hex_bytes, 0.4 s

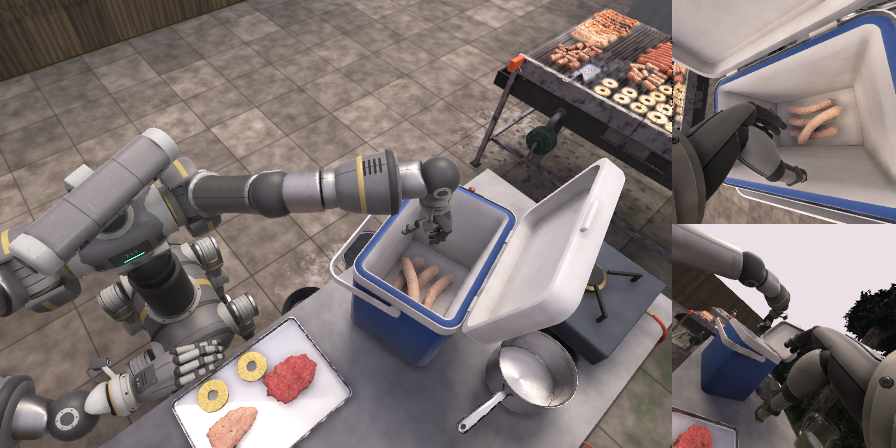R -223 738 222, 66 67 34, 60 -74 30, 81, tips 13 -11 103, 18 89 104, 3 89 106, -10 90 102, -24 88 86. L 204 722 492, -45 88 12, -89 -45 -2, 60, tips 13 -3 105, 18 -76 105, 4 -76 105, -10 -77 103, -23 -77 91. Camera 1047, 2 81 58, 100 -3 0

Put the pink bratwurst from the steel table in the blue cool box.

8008008008008008000008008008008008008008008008008008008008008008006E9AE95DC8008008000007FF8737F58017977FC7FF7848027FF78A8028017A97D2
